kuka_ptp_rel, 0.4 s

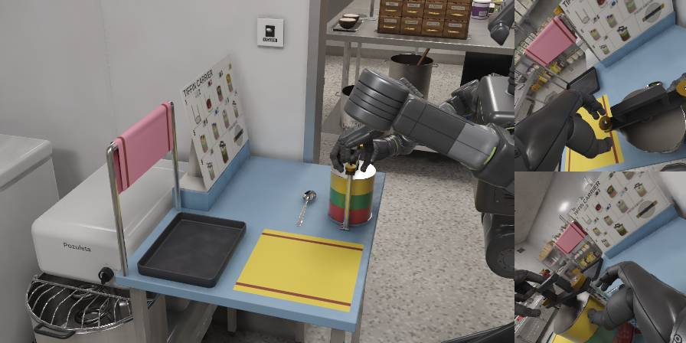R joints 18 71 -50 130 -68 -11 -152, 376 -116 956, 12 98 -14, 99 -12 0, 41, tips 15 19 124, 23 75 126, 7 74 126, -10 41 66, -21 39 60. L joints 120 20 -103 128 75 -88 118, 371 31 1015, 0 0 -100, -98 -18 0, 40, tips 15 -19 124, 24 -74 125, 6 -74 126, -10 -40 66, -22 -39 60. Torso joints 279. Base. Camera 234 1314 1642, 26 -85 -45, -96 -29 0

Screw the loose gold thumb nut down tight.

R: PTP_REL {A1 -10.63, A2 -4.72, A3 14.53, A4 -1.58, A5 -10.08, A6 9.57, A7 7.95}
R: GRIP(40.8)
L: PTP_REL {A1 -0.25, A2 -2.05, A3 -0.08, A4 -2.17, A5 1.39, A6 -1.87, A7 3.15}
L: GRIP(39.0)
L: SET_middle({middle_x 0.0, middle_y 0.9, middle_z 0.0})
